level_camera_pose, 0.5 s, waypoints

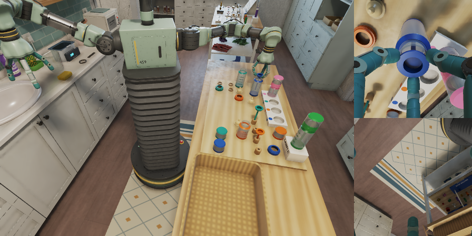R -580 387 664, 0 100 0, 99 0 12, 142, tips 0 -82 147, 71 41 147, -71 41 147. L 532 610 1066, 0 100 0, 69 0 72, 38, tips 0 27 146, 23 -13 146, -24 -13 146. Base. Camera 780, 0 68 73, 100 0 0
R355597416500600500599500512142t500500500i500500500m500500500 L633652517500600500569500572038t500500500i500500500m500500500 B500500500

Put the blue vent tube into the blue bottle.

L633655517500600500569500572023t500498499i497502500m502502500
